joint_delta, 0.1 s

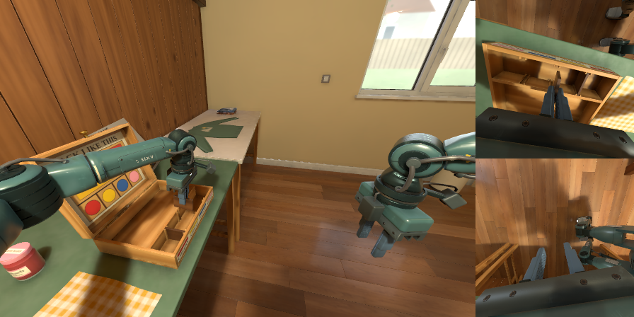R joints -23 126 20 124 -64 67 -48, 358 -301 173, -1 1 -100, -100 0 1, 36. L joints 91 23 -92 68 -95 93 -59, 575 159 118, 2 13 -99, -97 24 1, 5. Torso joints 350. Base. Camera 121 -4 507, 88 -3 -47, -4 -100 0

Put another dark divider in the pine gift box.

L497492498491495495497495 B500500500
